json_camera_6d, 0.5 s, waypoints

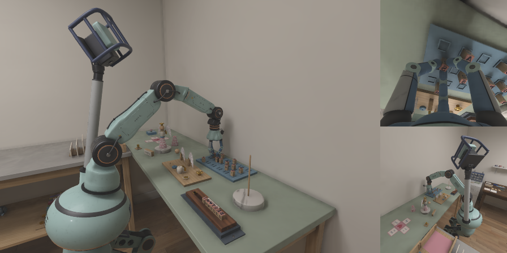R 147 164 1173, 2 98 21, 36 19 -92, 14, tips 0 -14 146, 14 7 147, -14 7 146. Base. Camera 458, -2 -98 -22
{"arm": {"position": [0.147, 0.164, 1.173], "rotation": [0.934, -0.088, 0.345, 0.356, 0.190, -0.915], "gripper": 0.014, "thumb": [0.000, -0.014, 0.146], "index": [0.014, 0.007, 0.147], "middle": [-0.014, 0.007, 0.146]}, "base": [0.000, 0.000, 0.000]}

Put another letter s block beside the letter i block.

{"arm": {"position": [0.138, 0.122, 1.128], "rotation": [0.907, -0.298, 0.297, 0.366, 0.211, -0.906], "gripper": 0.000, "thumb": [0.000, -0.012, 0.145], "index": [0.009, 0.005, 0.144], "middle": [-0.011, 0.006, 0.145]}, "base": [0.000, 0.000, 0.000]}
